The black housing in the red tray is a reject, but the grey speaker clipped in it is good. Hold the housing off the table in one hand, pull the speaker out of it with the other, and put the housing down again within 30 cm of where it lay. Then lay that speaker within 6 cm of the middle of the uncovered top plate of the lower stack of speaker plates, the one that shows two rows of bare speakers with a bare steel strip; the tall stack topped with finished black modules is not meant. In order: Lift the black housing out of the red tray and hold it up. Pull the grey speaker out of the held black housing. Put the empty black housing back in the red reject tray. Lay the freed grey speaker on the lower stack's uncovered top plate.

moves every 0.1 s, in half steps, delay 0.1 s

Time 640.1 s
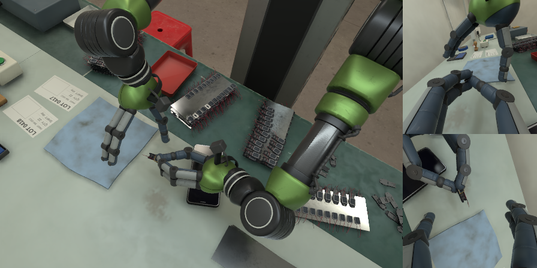C557 R478631326497583445431458441126t500425645i512573647m488574646e504566424 L492632318406517530534534588000t500506644i512494646m488498645e580564340

R497496504497496499500t500513500i500488500m500487500 L503498501504490494500
R496494506496494497500t500512500i500489500m500488500 L504498500508482489500
R496492506495494498500t500511500i500489500m500489500 L503496501510478489500
R496492506495492498500t500512500i500489500m500488500 L505496502511476486500
R496492506495492498500t500512500i500489500m500488500 L504496503511476486500
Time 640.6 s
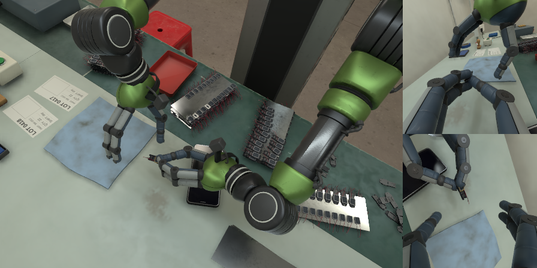C557 R478630326499582443433458439098t500442646i512557647m488557647e504566424 L492632318405521522528529592000t500506644i512494646m488498645e584565345

R496492506495492498500t500511500i500489500m500488499 L505498502514474487500
R496492506495492498500t500511494i500489496m500488494 L504498500514474487500
R495492504495492498500t500512489i500489491m500488488 L504498498516474488500
R495492504495492498500t500513485i500487485m500488486 L504498500516476488500
R497494504495492498500t500511489i500489488m500489490 L503496501516476488500
